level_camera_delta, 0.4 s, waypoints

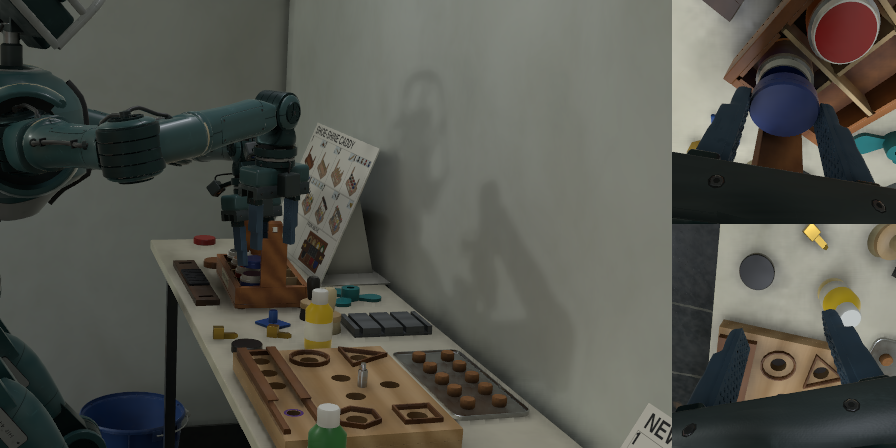R -83 387 1686, 1 100 1, 72 -1 69, 58. L -127 483 1948, 12 99 -12, 72 0 69, 51. Base. Camera 574, 1 21 98, 100 -5 0

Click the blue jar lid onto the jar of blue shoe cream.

R500500499 L498506502500501500490 B500500500
